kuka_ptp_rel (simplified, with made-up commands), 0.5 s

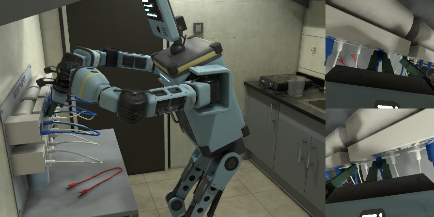R joints 122 17 -90 75 82 -65 67, 652 -10 1100, 48 29 -83, 0 -94 -33, 14. L joints 110 25 -70 79 74 -77 57, 656 94 1103, 45 -30 -84, 1 -94 34, 14. Torso joints 448. Base. Camera 524 1448 1532, -23 -92 -31, -97 25 -1

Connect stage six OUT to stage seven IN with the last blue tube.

R: PTP_REL {A1 0.03, A2 1.10, A3 0.13, A4 2.81, A5 -0.02, A6 -0.51, A7 1.75}
R: GRIP(0.0)
L: PTP_REL {A1 0.43, A2 1.03, A3 -0.91, A4 1.96, A5 1.20, A6 0.02, A7 0.88}
L: GRIP(0.0)
SET_torso({t1 1.3})
SET_base({forward -0.4, left 0.0, turn_left 0.00})
